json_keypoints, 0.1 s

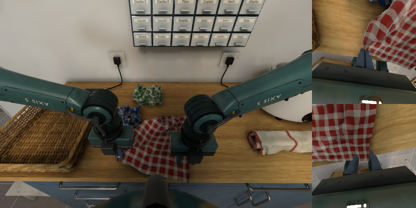R 300 -92 960, 1 0 -100, 0 -100 0, 34. L 323 118 955, 0 0 -100, -4 -100 0, 2. Base. Head 0 42. Camera 113 0 1361, 74 0 -67, 0 -100 0
{"right": {"points": [298.8, -92.5, 1079.7, 299.9, -65.3, 959.9, 300.0, -118.8, 959.6]}, "left": {"points": [322.6, 118.3, 1074.9, 322.2, 107.4, 954.9, 323.1, 129.2, 954.9]}, "base": [0.0, 0.0, 0.000], "head": [0.001, 0.733]}

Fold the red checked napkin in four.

{"right": {"points": [299.8, -82.7, 1079.7, 300.9, -55.3, 959.9, 301.0, -108.8, 959.6]}, "left": {"points": [322.5, 138.3, 1078.9, 322.4, 128.3, 958.9, 322.9, 148.3, 958.9]}, "base": [0.0, 0.1, 0.000]}
